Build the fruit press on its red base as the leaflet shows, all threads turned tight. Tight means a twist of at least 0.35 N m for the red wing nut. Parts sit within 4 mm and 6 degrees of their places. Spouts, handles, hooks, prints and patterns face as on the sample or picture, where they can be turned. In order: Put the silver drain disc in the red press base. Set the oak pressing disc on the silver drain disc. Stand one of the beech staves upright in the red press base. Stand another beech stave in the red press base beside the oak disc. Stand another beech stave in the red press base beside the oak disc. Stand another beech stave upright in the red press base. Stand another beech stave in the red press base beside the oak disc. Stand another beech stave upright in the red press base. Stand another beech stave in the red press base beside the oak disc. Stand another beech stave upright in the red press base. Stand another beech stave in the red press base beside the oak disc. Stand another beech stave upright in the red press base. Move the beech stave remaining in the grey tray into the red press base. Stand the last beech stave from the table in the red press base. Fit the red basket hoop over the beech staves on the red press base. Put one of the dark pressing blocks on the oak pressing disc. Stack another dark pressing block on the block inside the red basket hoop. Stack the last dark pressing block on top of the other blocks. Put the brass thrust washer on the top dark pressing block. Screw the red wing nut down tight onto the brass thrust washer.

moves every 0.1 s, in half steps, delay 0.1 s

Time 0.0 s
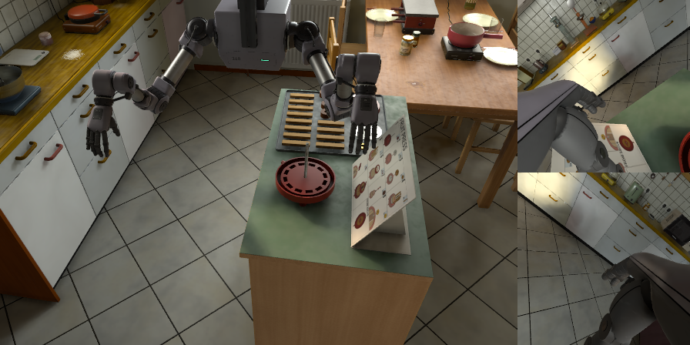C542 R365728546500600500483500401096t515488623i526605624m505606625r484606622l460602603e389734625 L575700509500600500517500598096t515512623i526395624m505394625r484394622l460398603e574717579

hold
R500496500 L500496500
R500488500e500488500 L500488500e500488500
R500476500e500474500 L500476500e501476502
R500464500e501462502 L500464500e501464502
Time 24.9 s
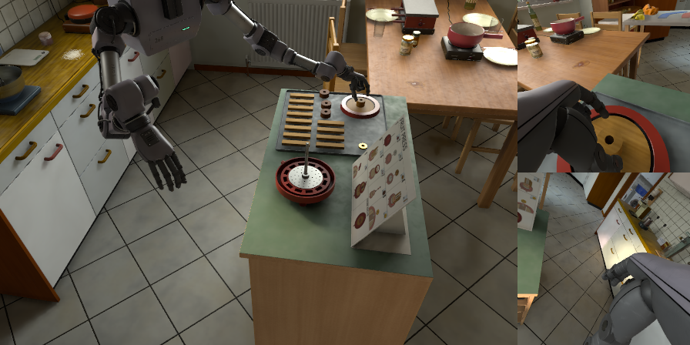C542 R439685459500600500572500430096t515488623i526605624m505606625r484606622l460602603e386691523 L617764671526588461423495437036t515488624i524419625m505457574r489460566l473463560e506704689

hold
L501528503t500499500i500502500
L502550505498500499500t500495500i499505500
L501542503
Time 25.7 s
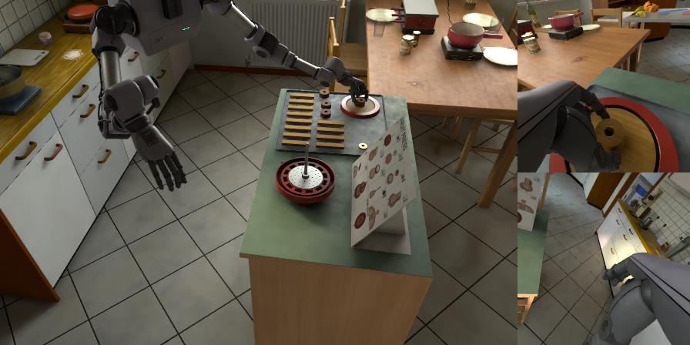C542 R439685459500600500572500430096t515488623i526605624m505606625r484606622l460602603e386691523 L617771671526588460423494437027t515483624i523426625m505457574r489460566l473463560e507705684

Lt500496500
Lt500496500i500503500
Lt500501500i500503500
Li500503501
Lt501496500i500502500
Lt501486498i499510498m500500498r500500498l500500498
Lt502478495i499518494m500500497r500500497
Lt502476494i499520493m500500497l500500497
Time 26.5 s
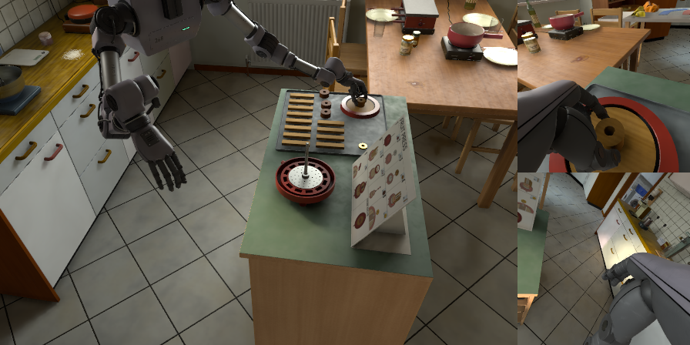C542 R438685459500600500572500430096t515488623i526605624m505606625r484606622l460602603e386691523 L617771671526588460423495437022t515480625i522431626m505457574r489460566l473463559e507705684

Lt502475493i498522492m500500497r500500497
Lt502476494m500500497r500500497l500500498
Lt503476494m500500497l500500498
Lm500500497r500500497l500500498
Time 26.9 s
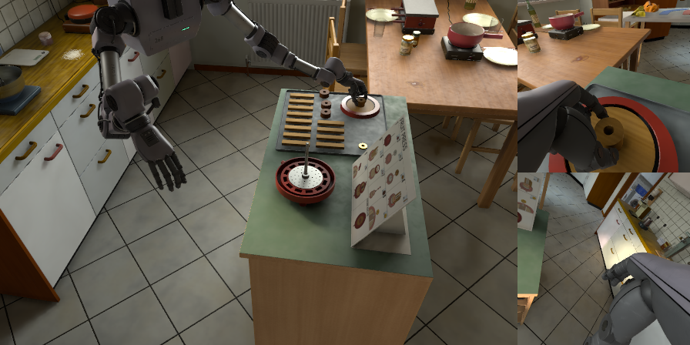C542 R438685459500600500572500430096t515488623i526605624m505606625r484606622l460602603e386691523 L617772671526588460423494437019t514478624i522431625m505456570r489460562l473463556e507705684

hold
Lm500500497r500499497l500499498
hold
Lm500500497r500499498l500499498
L501500503
hold
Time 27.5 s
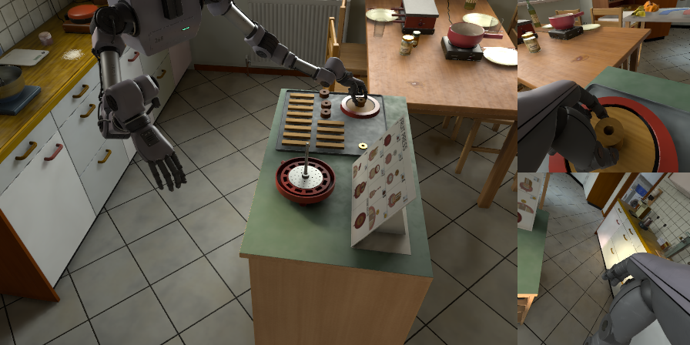C542 R438685459500600500572500430096t515488623i526605624m505606625r484606622l460602603e386691523 L617772671526588460423494437020t514478624i522431625m505456564r488459557l473462553e507705684

Lm500499499r500499499l500499499
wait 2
L499498502
L499494502
L500484500
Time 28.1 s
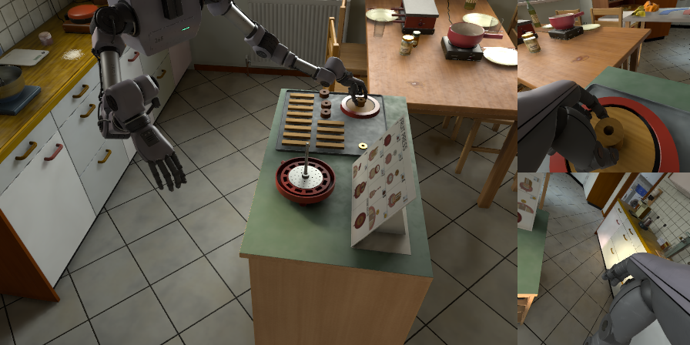C542 R438685459500600500572500430096t515488623i526605624m505606625r484606622l460602603e386691523 L617771672526588460423494437020t514478624i522431625m505455563r488458556l472461551e507705685

L501476498
L503468499t506476494r500499500l500499499
L500462500
L500462500
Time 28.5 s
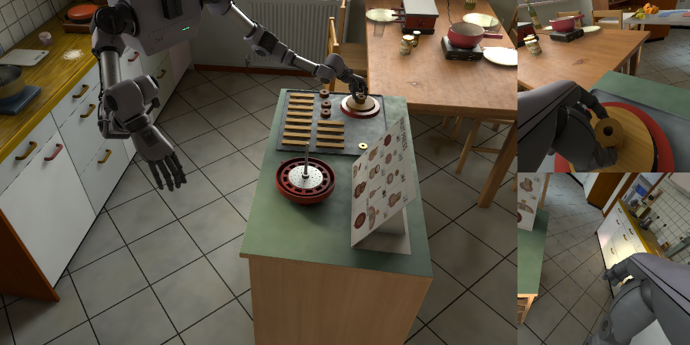C542 R438685459500600500572500430096t515488623i526605624m505606625r484606622l460602603e386691523 L617766671526588460423495437020t512478624i522431625m505455563r488457556l472460551e506705688

L500466500
L502480501
hold
hold
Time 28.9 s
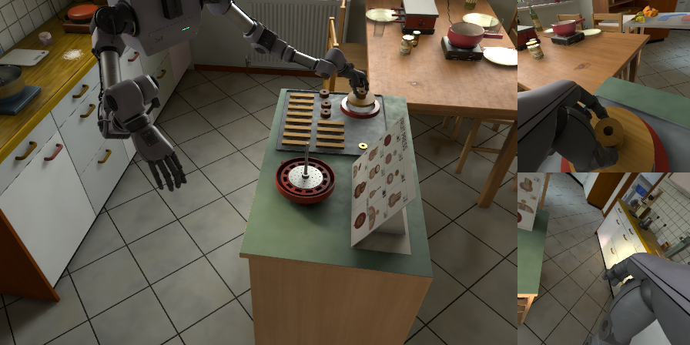C542 R438685459500600500572500430096t515488623i526605624m505606625r484606622l460602603e386691523 L617761672526588461423495437020t513478624i522431625m505455563r488457556l472460551e506704692

hold
Lt507476494
L498498495500502500500
L489490476500510500500
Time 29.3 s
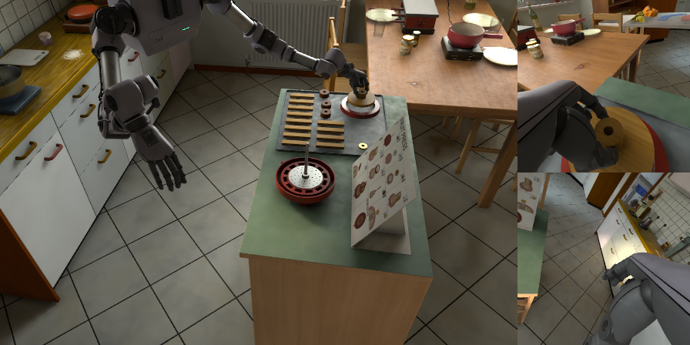C542 R438685459500600500572500430096t515488623i526605624m505606625r484606622l460602603e386691523 L617761672526588460423495437020t514478624i522431625m505455563r488457556l472460551e506704692

L476480453500518500500
L462464430500528500500
L452450413499536502500
L447442404499540502500
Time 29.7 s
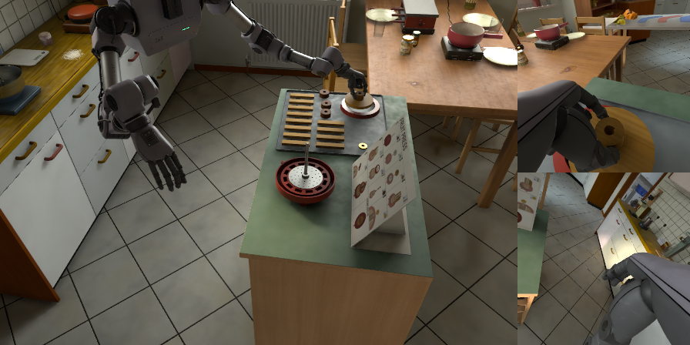C542 R438685459500600500572500430096t515488623i526605624m505606625r484606622l460602603e386691523 L611755660520588457414495449020t515479624i522431625m505455563r488457556l472460551e503705695

L446442401499540502500
L444444400499540502500
L443446398499542502500
L445450399499542502500
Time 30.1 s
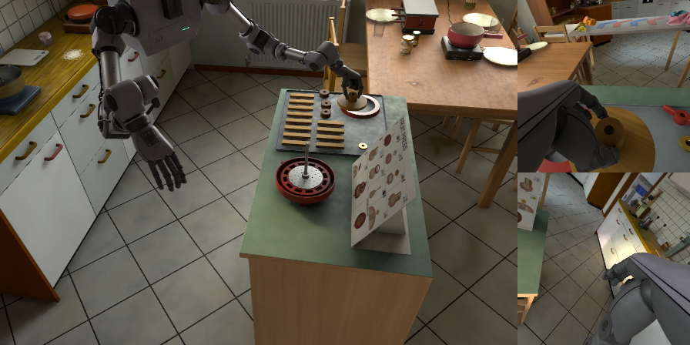C542 R438685459500600500572500430096t515488623i526605624m505606625r484606622l460602603e386691523 L599744639506588454403494476020t515479624i522431625m505455563r488457556l472460551e500706697

L447454395499540502500
L447456395498540504500
L445456394498540504500
L443456393499542502500
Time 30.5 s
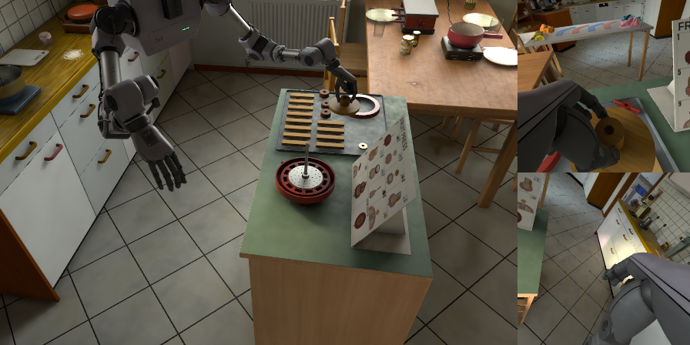C542 R438685459500600500572500430096t515488623i526605624m505606625r484606622l460602603e386691523 L586734617491588454400492505020t515479625i522431625m505455563r488457556l472460551e500710688

L444460392499540502500
L446462392499540502500t503476493i498522493
L445462390499540502500
L446464392499540502500
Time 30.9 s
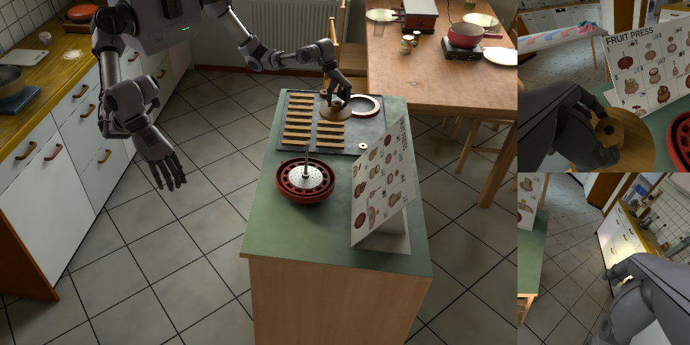C542 R438685459500600500572500430096t515488623i526605624m505606625r484606622l460602603e386691523 L574726594477588458406492534020t515478624i522431625m505455563r488457556l472460551e499712670

L444466392499540502500
L444468392501540503500
L443470389502540501500
L443470387500540500500
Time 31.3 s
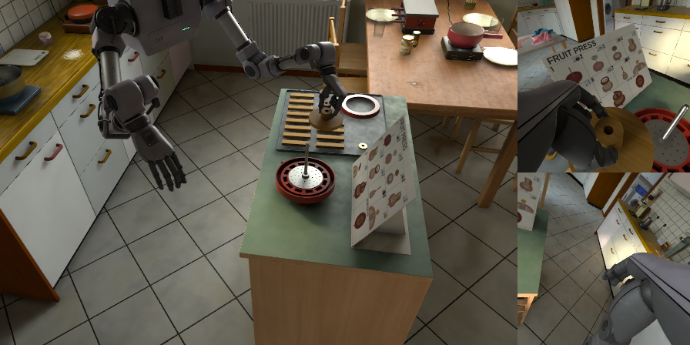C542 R438685459500600500572500430096t515488623i526605624m505606625r484606622l460602603e386691523 L561720572465588468420490560019t514477624i522431626m505455563r488457556l472460551e498709647

L443474389499538502500t506477494
L444480392501538503500
L448488398502536501500
L458500419500528500500
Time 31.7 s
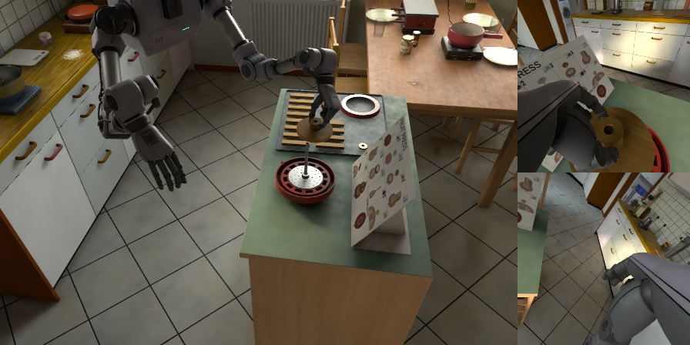C542 R438685459500600500572500430096t515488623i526605624m505606625r484606622l460602603e386691523 L549715549456588480441489580020t515478624i522431626m505455563r488457556l472460551e495699626

L470510444500520500500
L486510472500512500500
L498504490
hold
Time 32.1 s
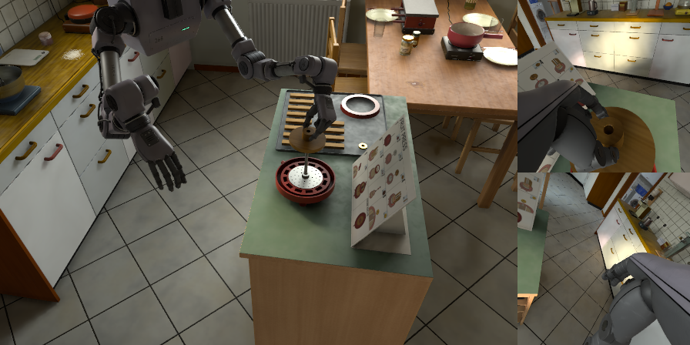C542 R438685459500600500572500430096t515488623i526605624m505606625r484606622l460602603e386691523 L543716538454588486452489587020t515478624i522430626m505455563r488457556l472460551e494692617

hold
L501498503498498499500
L501500503494498500500
L500502504488500502500
